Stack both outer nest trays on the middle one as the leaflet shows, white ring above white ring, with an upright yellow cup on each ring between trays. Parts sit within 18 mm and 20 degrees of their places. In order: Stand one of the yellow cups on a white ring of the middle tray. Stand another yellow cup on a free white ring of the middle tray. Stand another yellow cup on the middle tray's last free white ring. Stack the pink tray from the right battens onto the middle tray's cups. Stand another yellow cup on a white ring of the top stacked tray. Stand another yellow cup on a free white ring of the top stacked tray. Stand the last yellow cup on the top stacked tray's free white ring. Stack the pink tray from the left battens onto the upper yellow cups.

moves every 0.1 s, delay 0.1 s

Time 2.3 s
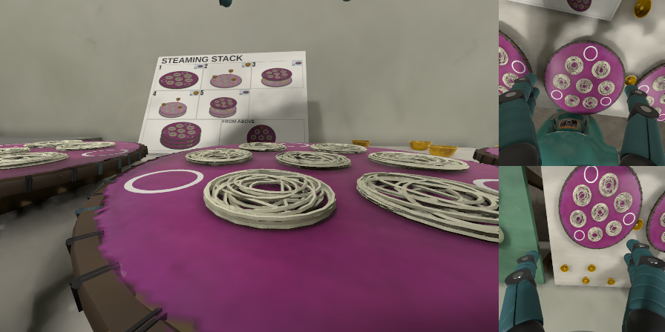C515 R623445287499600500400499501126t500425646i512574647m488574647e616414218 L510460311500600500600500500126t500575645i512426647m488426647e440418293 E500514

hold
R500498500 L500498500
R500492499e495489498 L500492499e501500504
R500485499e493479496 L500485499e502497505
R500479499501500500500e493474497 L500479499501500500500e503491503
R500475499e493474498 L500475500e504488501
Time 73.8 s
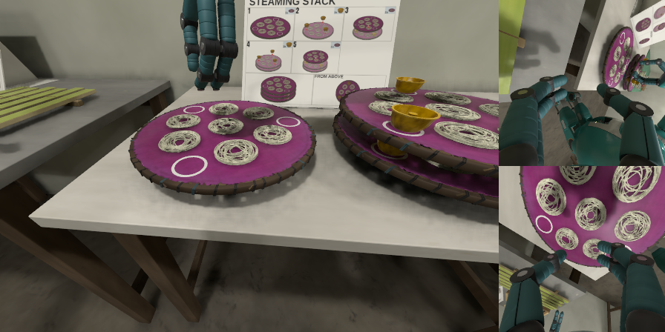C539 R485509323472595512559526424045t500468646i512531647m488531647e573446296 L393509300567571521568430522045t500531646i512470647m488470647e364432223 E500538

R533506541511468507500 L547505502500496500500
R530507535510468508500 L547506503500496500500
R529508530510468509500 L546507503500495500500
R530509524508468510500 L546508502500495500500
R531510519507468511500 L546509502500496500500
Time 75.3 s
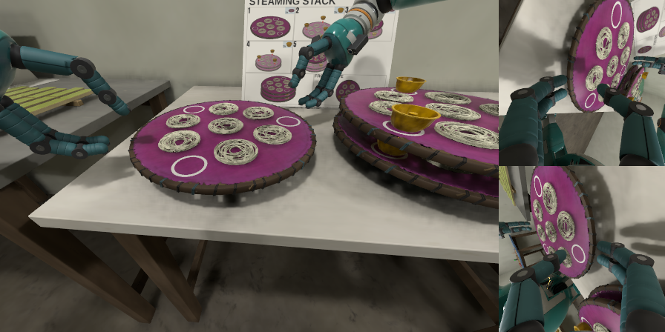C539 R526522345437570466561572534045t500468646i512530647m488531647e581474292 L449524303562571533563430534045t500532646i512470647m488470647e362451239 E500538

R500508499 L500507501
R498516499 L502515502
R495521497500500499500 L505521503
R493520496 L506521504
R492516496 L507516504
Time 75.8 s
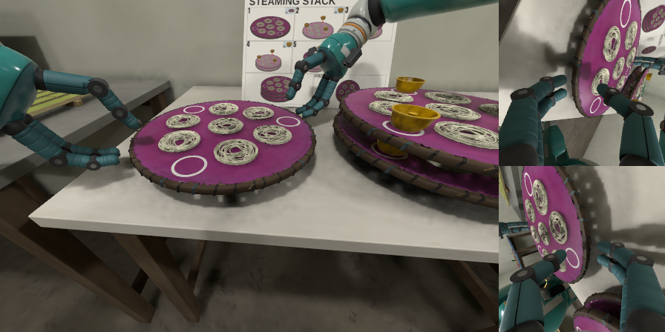C539 R525529344438570466562571534045t500468646i512530647m488531647e580477292 L450531304562571533563430534045t500532646i512470647m488470647e363456241 E500538

R493511496t500504500i500496500m500495500 L507511504t500496500i500505500m500505500
R495506497t500512500i500488500m500488500 L505506503t500488500i500513500m500513500
R497503499t500512500i500488500m500488500 L503503501t500488500
Rt500512500i500488500m500487500 Lt500488500i500513500m500513500
Rt500502499i500498499m500498499 L500501500500501500500t500498499i500503499m500503499
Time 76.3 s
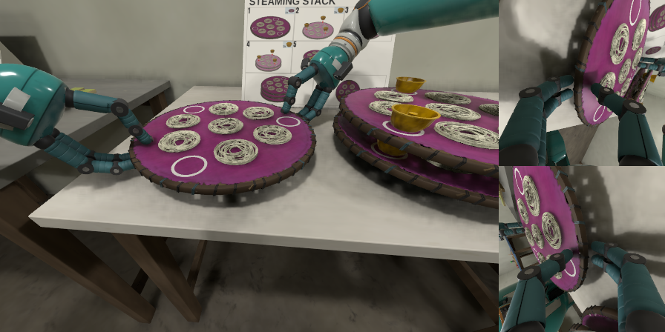C539 R522534343438571466562571534024t500479646i512520647m488520647e580480292 L453535306562571533563430534023t500521646i512481647m488481647e364462245 E500538

Rt500505498i500498499m500497499 Lt500495498i500504498m500504498
Ri500498499 L500500500t500494497
R500499500t500506498i500496499m500496499 L500499500t500492497i500506498m500505498
R500494500 L499493500t500492498m500506499
R500487500t500505499i500496499m500496499 L499486500t500492498i500507498m500507498
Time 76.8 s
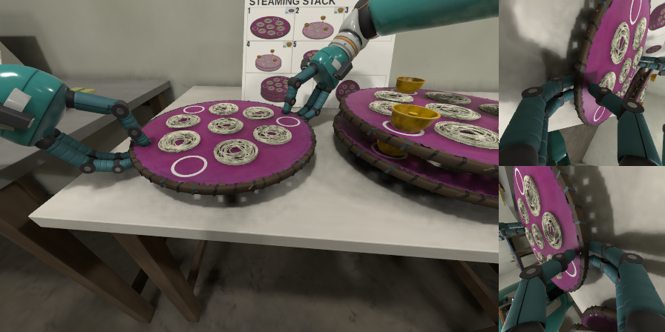C539 R522533342438570466562571534018t500482644i512517646m488517646e580480292 L453535306562571533563430533016t500517644i512484646m488484646e364462245 E500538

R500475500500501500500t500505499i500495498m500495498 L500475500i500508498
R501465500500502500500t500506499i500494498m500493498 L500466501t500492497i500509497m500508497
R504457495500505500500t500507498i500492498 L497458507500504501500t500491497i500510497m500509497
R510454489500509500500m500492497 L498454511500509501500
R523458485500511500500t500508497i500491497m500491497 L510458512500511500500t500490496i500510496m500510496
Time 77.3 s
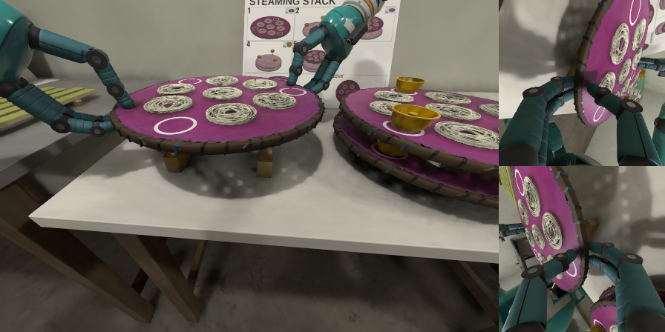C539 R523516341436571470564571530016t500484645i512517646m488517647e588473290 L452518308563572530565430531015t500516644i512484647m488484646e363453242 E500538

R535470484500510500500t500510496i500490496m500490496e548482475 L524470511500511500500
R544484483500510500500 L535484511500511500500
R549494482500510500500 L540494511500511501500e518518540
R551499482499510500500 L543499510500510501500e524517542
R551499482500510500500 L544499510500510501500e527517541
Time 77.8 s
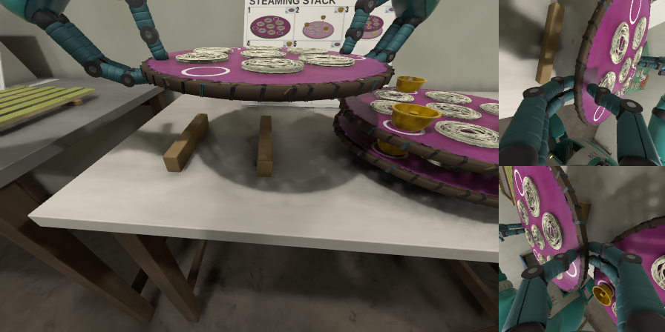C539 R544505332431571483569571517015t500484644i512517646m488516646e614465275 L469506314568571517569430516014t500516644i512485647m488484646e369457256 E500538

R550499481500510500500t500510497i500489496m500489496 L544500511500510501500e531517540
R549502480500510499500 L545501510500510501500e534515538
R550499481500511499500 L547499511500511500500e537511536
R549500480500510500500 L547500511500511500500
R549500480500510500500 L548500511500511501500
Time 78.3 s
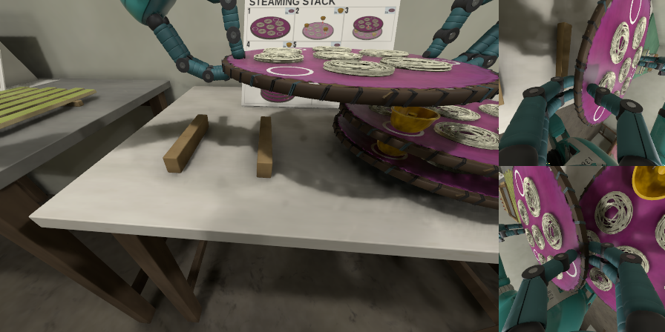C539 R572505322429570498570571503015t500485645i512517646m488516646e631458253 L494507319570571502571430502014t500516644i512485647m488484646e387466277 E500538

R549499481500511499500 L549499511501510501500
R549500480499511499500 L551500511501510501500
R548500479499511499500 L551500512500511501500
R547500480500510499500 L551500512500511500500
R546500481500510498500 L551500511501510500500
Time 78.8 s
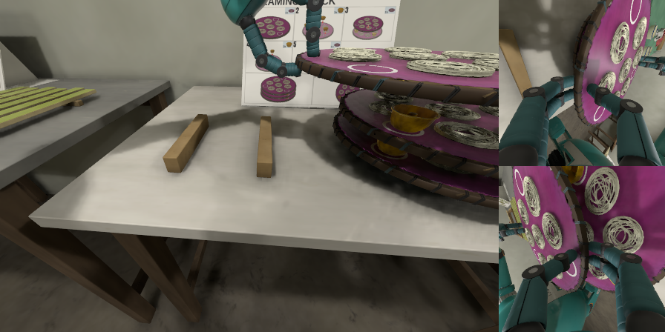C539 R598505311430570512569571488015t500485645i512517646m488516646e636445234 L521507325569571487570430487014t500516644i512485647m488484646e415470293 E500538

R541502482500510498500 L548502510501509501500
R535505484500509499500 L542505509501508501500
R523511489 L527510506501505501500
R510514495499502499500 L512513504501502501500
R502509498 L503510502
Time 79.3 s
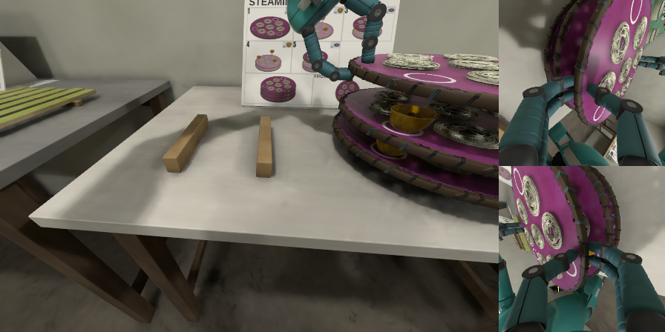C539 R616509304433570522567571478015t500485645i512517647m488517647e635436226 L542510329566572477568430477014t500516644i512485646m488484646e444471297 E500538

R500503499
hold
Lt500491497i500511495
R500501500
R501505499500501499500 L500504501
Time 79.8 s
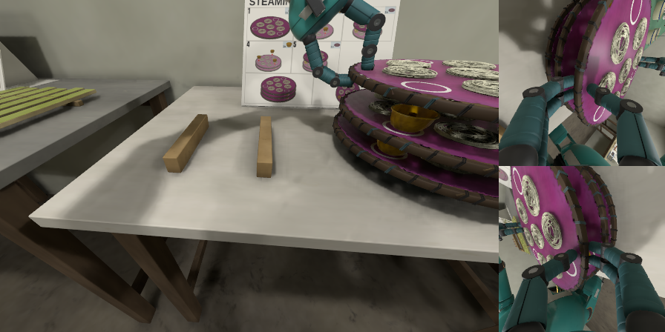C539 R616511304433571522567571477015t500485645i512517647m488517647e636437226 L543512329566572478568430477014t500516644i512485646m488484646e446472296 E500538

R502509498 L501509501
R502509499 L501510501
R501508500500500500500t500507498i500491497m500491497 L500507501500501500500t500493498i500508497m500508497
R500505500t500502499i500497499m500497499 L500505500t500498499i500503499m500503499
R500503499t500499500i500501500m500501500 L500503500t500501500i500499500m500499500
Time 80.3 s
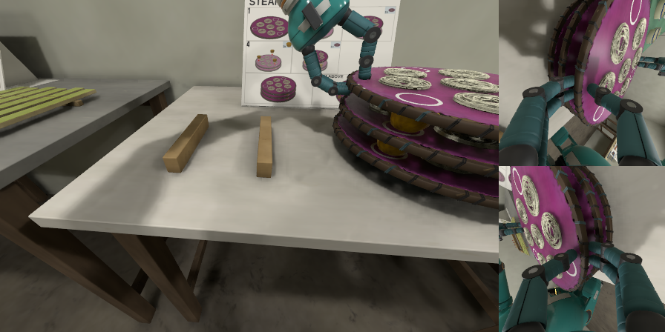C539 R617515303433570523567571477016t500484645i512517647m488517647e636439226 L543516330566571477567430476015t500516644i512484647m488484646e447474296 E500538

R500501499t500498500i500502500m500502500 Lt500502500i500498500m500498500
Rt500497500i500503500m500504500 Lt500503500i500497500m500497500
Rt500496500i500504500m500505500 Lt500504500i500496499m500496499
Rt500491500i500508500m500508500 Lt500510501i500491500m500491500
Rt500490501 Li500493500m500493500
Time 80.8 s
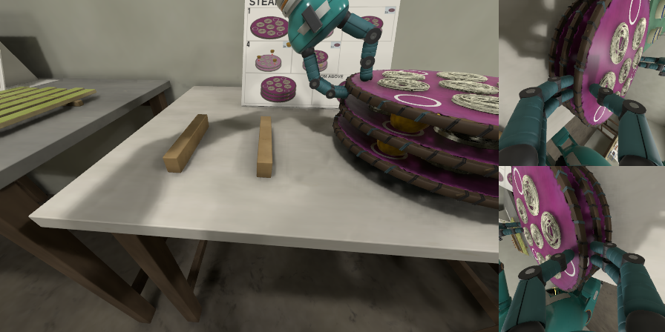C539 R617515303433571523567571477028t500478645i512522647m488522647e636439226 L543516330566571477567430476027t500522645i512478646m488478646e447474296 E500538

Lt500505501
R501499500t500498500 L499500500
R505497499t500501500 L495498502
R509493497t500497500i500504500m500504500 L491493503t500504500i500496500m500496500
R514483495 L486482505
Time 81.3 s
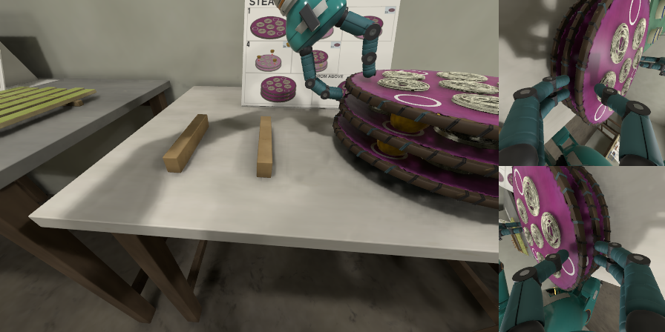C539 R619514303433571523567570477039t500471646i512527647m488527647e636438226 L541515330566571477567430476038t500528645i512473647m488473646e446474296 E500538

R518471494 L481470507
R522459492 L478460507i500498500m500498500
R523455492 L476456508
R520461493 L479461507
R514473495 L486472505
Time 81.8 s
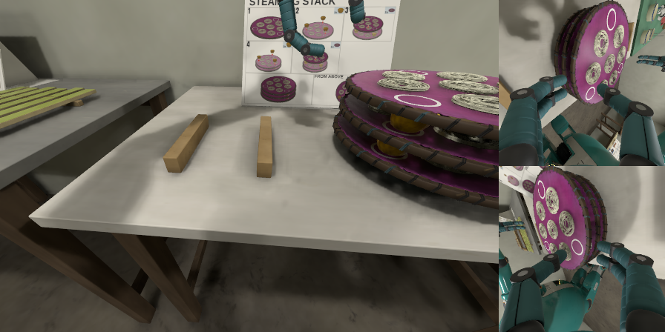C539 R629496299434571523567570477045t500468646i512530647m488530647e634431223 L531497334566571477567430476044t500531645i512470647m488470646e438466297 E500538

R508485497 L493486503
L498496501
hold
hold
hold
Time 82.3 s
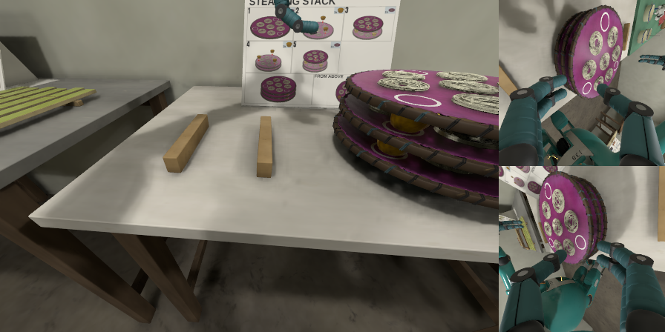C539 R632490298433571523567570477045t500468646i512530647m488530647e634430222 L528491335566571477567430476045t500531645i512470647m488470646e436462298 E500538

L500500500
hold
hold
hold
hold
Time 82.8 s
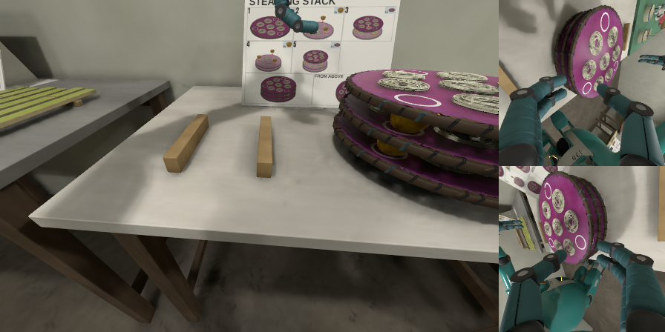C539 R632490298433571523567570477045t500468646i512530647m488530647e634430222 L528491335566571477567430476045t500531645i512470647m488470646e436462298 E500538

done
